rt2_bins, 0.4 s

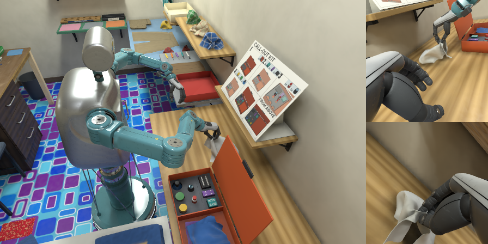R 585 -136 126, 18 0 -98, 98 2 18, 0, tips 13 45 122, 20 56 125, 4 56 124. L 453 185 163, -24 -48 -84, -75 64 -15, 40, tips 15 -20 124, 21 -74 125, 4 -74 125. Base. Camera 234 -949 1012, 17 73 -66, 97 -23 0

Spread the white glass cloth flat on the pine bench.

0 104 148 173 127 130 145 254 128 128 128 128 128 128 128 128 128 132 120 138 100 154 135 149 128 128 128 128 128 128 128 128 128 128 128 128
